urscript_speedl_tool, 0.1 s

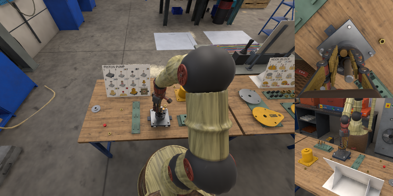R 78 750 477, 0 100 0, 58 0 82, 27. Base. Camera 1734, 0 79 61, 100 0 0

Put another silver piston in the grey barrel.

speedl(in_tool([0.006, 0.003, -0.033, 0.00, 0.00, 0.00]), a=5)
rq_move(202)
set_base([0.000, 0.000, 0.00])
